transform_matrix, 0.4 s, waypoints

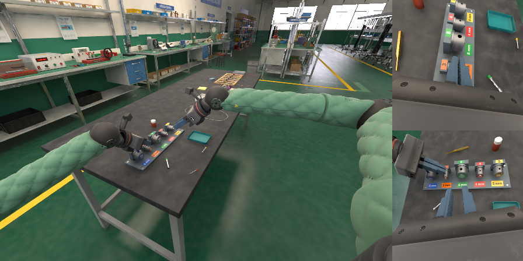R 726 -200 146, 46 60 -65, 79 -61 0, 20. L 766 -63 63, 47 -61 -63, -79 -61 0, 3. Camera 144 -37 493, 78 -33 -53, -39 -92 0
right matrix: 0.395 0.793 0.464 0.726 0.515 -0.609 0.603 -0.200 0.761 0.001 -0.649 0.146; gripper: 0.020
left matrix: 0.387 -0.791 0.473 0.766 -0.501 -0.611 -0.612 -0.063 0.774 0.000 -0.634 0.063; gripper: 0.003

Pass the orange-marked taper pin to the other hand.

right matrix: 0.395 0.793 0.464 0.727 0.515 -0.609 0.603 -0.199 0.761 0.001 -0.649 0.146
left matrix: 0.388 -0.791 0.472 0.766 -0.502 -0.611 -0.612 -0.063 0.773 0.000 -0.634 0.062; gripper: 0.018
